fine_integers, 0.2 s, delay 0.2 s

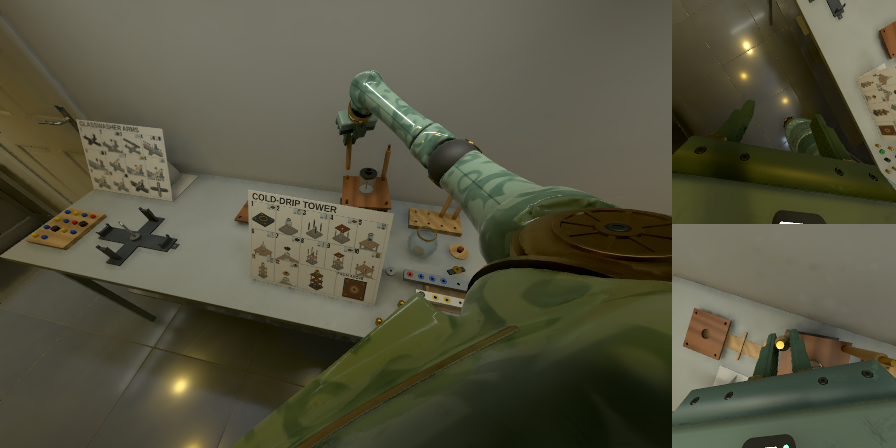R 634 -500 311, 45 -14 -88, -31 -95 -1, 17. L 335 394 501, 37 0 -93, -2 -100 0, 78. Base. Head -36 49. Camera 95 -46 692, 53 -39 -75, -59 -80 0
63434,-50036,31064,29449,-4631,7424,1651,33504,39352,50096,-30836,243,-5952,7760,0,0,0,-6353,8524

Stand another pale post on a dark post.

63268,-49915,28666,29457,-4650,7404,0,33480,39340,50108,-30837,242,-5953,7760,-12,-10,1,-6348,8524
